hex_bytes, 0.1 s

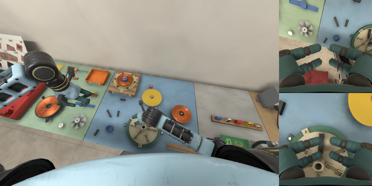R 19 619 223, -15 93 34, 91 0 40, 14, tips 19 -15 109, 19 15 109, -19 15 109, -19 -16 109. L -274 421 217, 0 100 0, 100 0 6, 14, tips 19 15 109, 19 -15 109, -19 -15 109, -19 15 109. Base. Head -4 57. Camera 672, 0 84 54, 100 0 0

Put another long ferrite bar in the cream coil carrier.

75A8947A085481B715DEA800800800800800800800800800800800800800800800800800800DE3800800800800800800800800800800800800800800800800800
